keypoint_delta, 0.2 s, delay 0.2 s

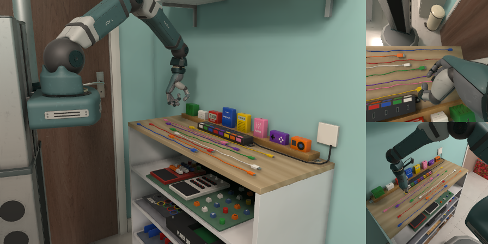R 0 257 1379, 53 82 -20, -82 56 11, 10, tips 17 29 106, 18 65 107, 6 43 74. Base. Camera 376, 0 24 97, 100 -1 0

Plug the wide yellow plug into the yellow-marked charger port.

R513501499487515531492506516t500500500i500500500m500500500 B500500500
